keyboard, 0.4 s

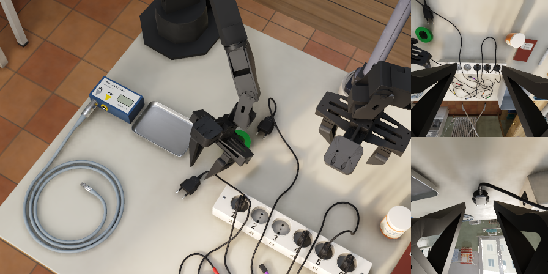R -12 1087 486, -49 73 -48, 70 0 -71, 41. L 251 870 423, 0 100 -5, 84 -3 -54, 66. Camera 1128, 0 89 46, 100 0 0

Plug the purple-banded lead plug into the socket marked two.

R> a5 f19 s9 i1 e1
